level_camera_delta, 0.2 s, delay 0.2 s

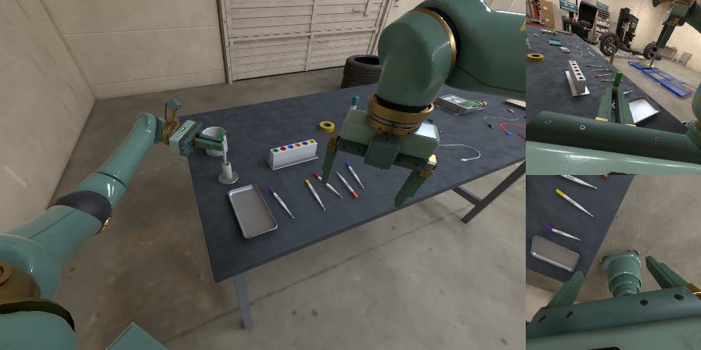R 169 257 248, 0 100 0, 89 0 -45, 110. L -123 340 492, 97 15 -19, -19 -1 -98, 8. Camera 471, 0 68 73, 100 0 0

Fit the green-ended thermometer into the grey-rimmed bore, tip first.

R500500500 L500511500500500500492
